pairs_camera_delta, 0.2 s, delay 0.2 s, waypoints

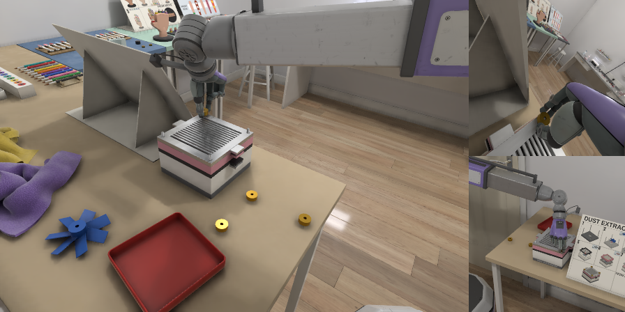R -81 -121 744, -4 81 58, 16 -57 81, 18, tips 16 30 121, 24 62 123, 6 63 123, -9 31 75, -17 31 66. Base. Camera 1216, 5 -81 -58

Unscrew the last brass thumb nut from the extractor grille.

position x=+1 y=+0 z=-1 rotation rx=+1.8 ry=-35.4 rz=-25.4 grip=-15 thumb thumb_x=+1 thumb_y=+16 thumb_z=-6 index index_x=-1 index_y=-9 index_z=-2 middle middle_x=+0 middle_y=-9 middle_z=-3 ring ring_x=+0 ring_y=-2 ring_z=-6 little little_x=+1 little_y=-1 little_z=-7
